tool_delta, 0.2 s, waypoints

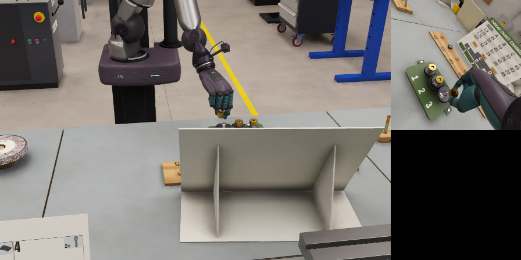R 80 608 1266, 2 100 -2, 60 -3 -80, 10, tips 15 29 124, 15 62 125, 7 45 63, -10 42 56, -22 42 51. Base. Camera 699, 0 47 88, 100 0 0

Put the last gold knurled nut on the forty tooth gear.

R508504504502500500490t501515496i502485495m500500501r500500500l500500500 B500500500
